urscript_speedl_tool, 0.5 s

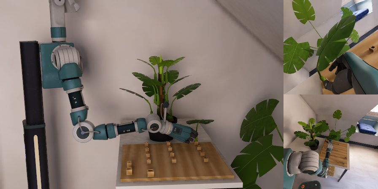R 235 517 1673, 52 46 72, 79 6 -61, 16, tips 15 25 124, 15 68 125, 6 44 74, -10 40 66, -21 39 60. Base. Camera 594, 0 19 98, 100 2 0

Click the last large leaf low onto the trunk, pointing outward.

speedl(in_tool([-0.004, -0.001, 0.042, 0.01, 0.01, -0.01]), a=5)
rq_move(213)
set_thumb([0.000, 0.000, 0.000])
set_index([0.000, 0.000, 0.000])
set_middle([0.000, 0.000, 0.000])
set_ring([0.000, 0.000, 0.000])
set_little([0.000, 0.000, 0.000])
set_base([0.000, 0.000, 0.000])
